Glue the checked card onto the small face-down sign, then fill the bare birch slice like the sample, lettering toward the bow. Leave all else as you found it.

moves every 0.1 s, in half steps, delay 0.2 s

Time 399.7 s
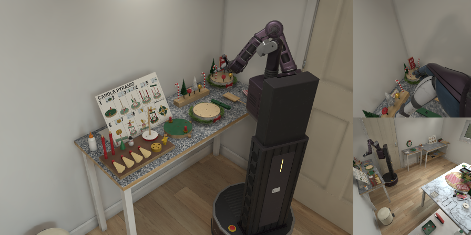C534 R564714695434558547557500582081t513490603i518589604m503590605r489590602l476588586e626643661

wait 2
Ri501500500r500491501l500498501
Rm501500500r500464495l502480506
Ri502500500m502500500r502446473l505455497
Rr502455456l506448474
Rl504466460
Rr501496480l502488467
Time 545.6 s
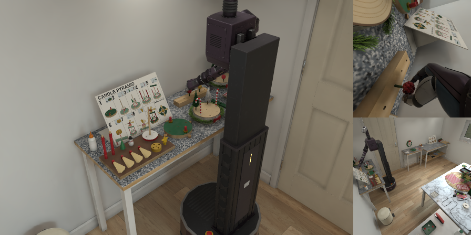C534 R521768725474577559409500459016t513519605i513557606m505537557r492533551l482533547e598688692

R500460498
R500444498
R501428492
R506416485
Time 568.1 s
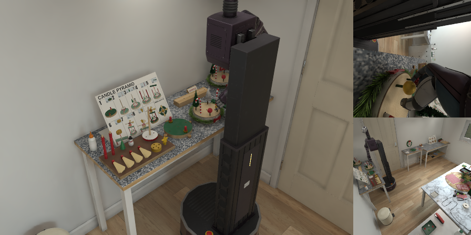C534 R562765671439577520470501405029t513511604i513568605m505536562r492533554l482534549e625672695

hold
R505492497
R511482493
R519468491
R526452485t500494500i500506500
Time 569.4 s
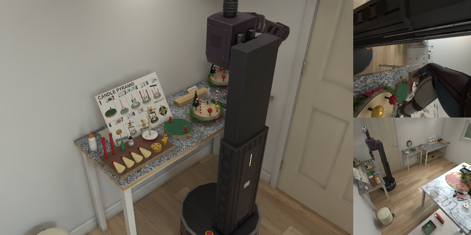C534 R575740651439577520470501405050t513497604i513582605m505536562r492534555l482533550e644656688

R507488481
hold
hold
hold
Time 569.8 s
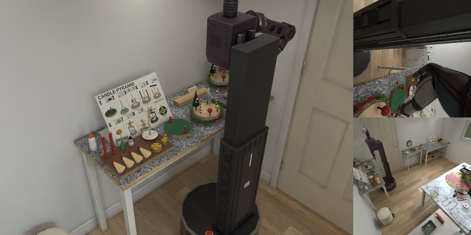C534 R577737645439577520470501405050t513497604i513582605m505536562r492534555l482533550e648654684

hold
hold
hold
R496500499
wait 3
B499499502
B498496510
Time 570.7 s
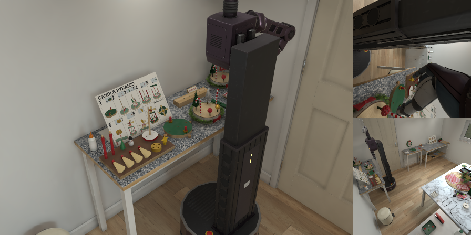C534 R577737645439577520470501405050t513497604i513582605m505536562r492534555l482533550e648655684

B495491521
B493486532
B491482541
B489478551
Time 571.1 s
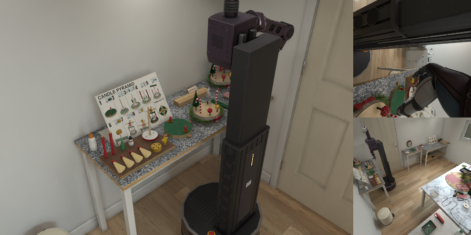C534 R578737647438577517475501403050t513497604i513582605m505536562r492534555l482533550e647654689

B487474559
B485470567
B485468571
B484467576
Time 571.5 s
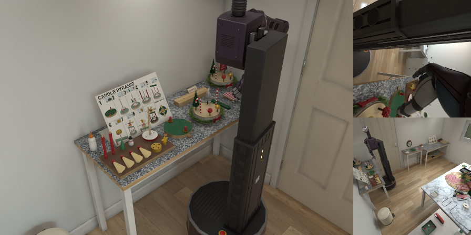C534 R582737651436577506492501400050t513497604i513582605m505536562r492534555l482533550e643654705

B484465579
B484464581
B484464581
B483465579
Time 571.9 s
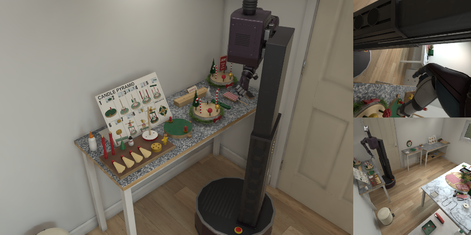C534 R587737659436577491515501401050t513497604i513582605m505536562r492534555l482533550e633655725

B484467575
B485469571
B487472565
B488475557
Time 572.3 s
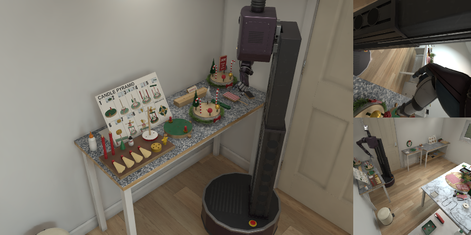C534 R589737666439576478534501406050t513497604i513582605m505536562r492534555l482533550e622655738

B489479548
B491483538
B494488528
R499500496 B496492518
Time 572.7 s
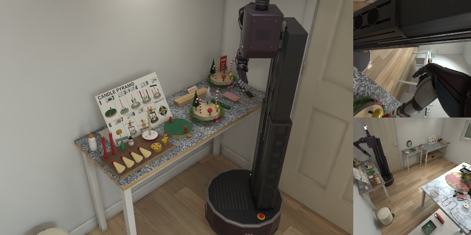C534 R589737673444577468550501414050t513497604i513582605m505536562r492534555l482533550e608655751

R497500495500500500500 B498497508
hold
R498500498
hold
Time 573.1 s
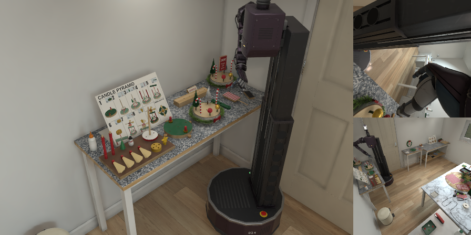C534 R589737674445576466553501415050t513497604i513582605m505536562r492534555l482533550e605655753

hold
R497502506500494500500
R496506514500488500500
R492510525500480500500
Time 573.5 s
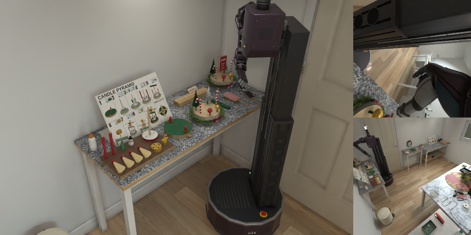C534 R589738674445576466554501416050t513497604i513582605m505536562r492534555l482533550e604654753

R491514537500474500500
R489518551500466498500e437478505
R490522557502462498500e449484501
R494524558502460498500
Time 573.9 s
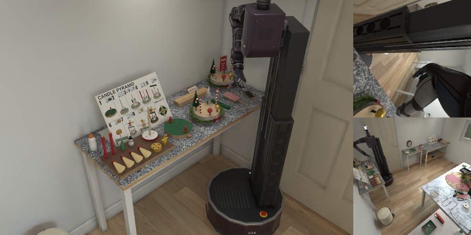C534 R588740681452576456567501426050t513497604i513582605m505536562r492534555l482533550e592651754

R492524557502458498500
R490524557502458498500
R488524555502458498500
R488524555502460498500
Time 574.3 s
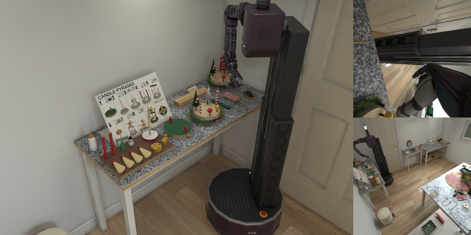C534 R587744691464577447584501445050t513497604i513582605m505536562r492534555l482533550e587650754

R490524555502460498500
R490524555500460500500
R490524555500458500500
R489526553502458500500
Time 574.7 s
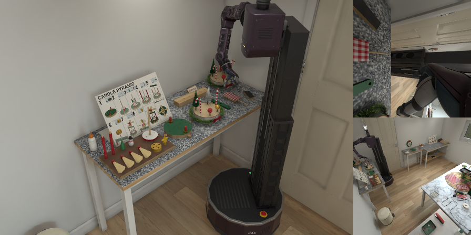C534 R586750704483577439596500474050t513497604i513582605m505536562r492534555l482533550e582652753

R489526551502460500500
R489526551502460500500
R491526551502460500500
R491528551502458500500
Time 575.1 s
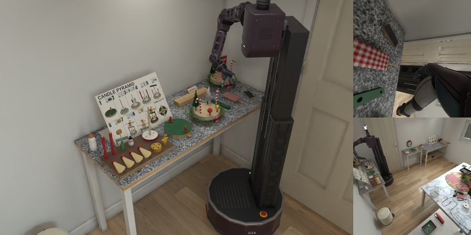C534 R585754713499577437600501498050t513497604i513582605m505536562r492534555l482533550e579655751

R491528549502458500500
R493528548502460500500
R493530550502460500500
R493532548502460500500
